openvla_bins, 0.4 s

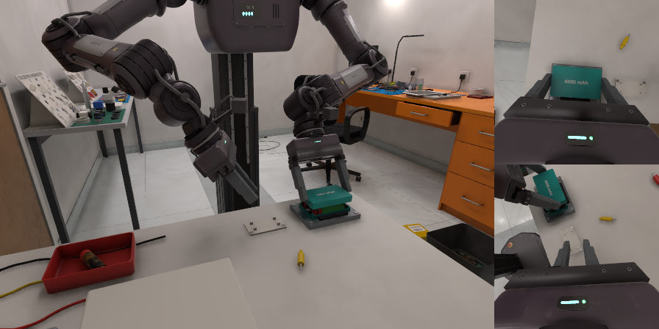R 5 53 553, 60 74 29, 0 37 -93, 25. L 169 58 624, 21 95 -22, -95 14 -28, 95. Base. Camera 343, -3 -93 -37

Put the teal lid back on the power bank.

128 128 128 128 128 128 59 128 138 132 128 128 128 190 128 128 128
